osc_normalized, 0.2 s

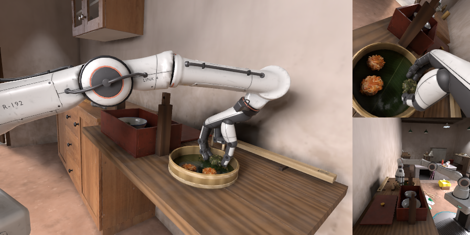R 617 -400 35, 2 -2 -100, 32 95 -1, 47, tips 21 32 177, 34 100 178, 9 100 178, -14 57 94, -30 55 85. Base. Camera -16 -585 307, 85 47 -22, 50 -86 8

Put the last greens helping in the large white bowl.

[0.003, 0.007, -0.001, 0.000, 0.000, 0.000, 0.31, 0.000, 0.000, 0.000, 0.000, 0.000, 0.000, 0.000, 0.000, 0.000, 0.000, 0.000, 0.000, 0.000, 0.000, 0.000, 0.000, 0.000, 0.000]
